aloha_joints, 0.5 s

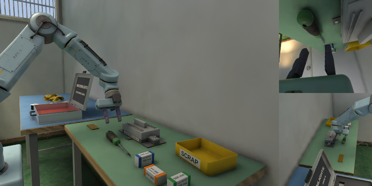R joints -29 33 -38 110 -34 52 92, 520 -94 87, -4 -55 -84, 100 -8 1, 41. Torso joints 430. Base. Camera 192 -733 278, 56 82 -12, 83 -56 1
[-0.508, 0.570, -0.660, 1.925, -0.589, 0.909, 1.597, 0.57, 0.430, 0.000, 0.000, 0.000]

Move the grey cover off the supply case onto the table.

[-0.153, 0.680, -0.545, 1.487, -0.026, 1.234, 0.795, 0.47, 0.429, 0.000, 0.000, 0.000]
